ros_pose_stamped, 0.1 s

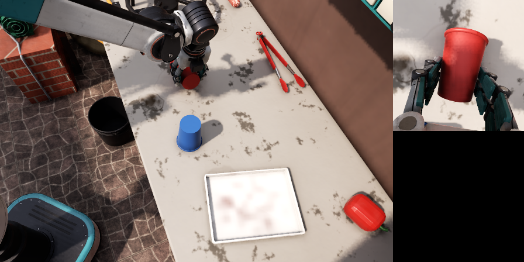R 671 -452 69, 16 15 -97, 68 -73 0, 64. Camera 132 -673 770, 46 15 -88, 40 -92 5
pose: {position: {x: 0.6711, y: -0.4518, z: 0.0692}, orientation: {x: -0.924, y: -0.366, z: -0.105, w: 0.042}}
gripper: {position: 0.0644}

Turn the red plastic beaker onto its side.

pose: {position: {x: 0.6759, y: -0.4556, z: 0.0540}, orientation: {x: -0.919, y: -0.347, z: -0.175, w: 0.069}}
gripper: {position: 0.0608}
